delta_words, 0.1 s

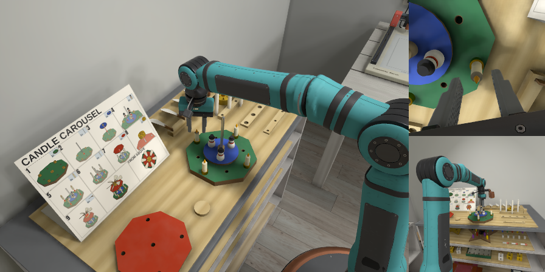R -23 736 794, 0 100 0, -100 0 6, 38. Base. Camera 834, 0 70 72, 100 0 0

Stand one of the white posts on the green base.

R right 16 up 39 away 37 B500500500
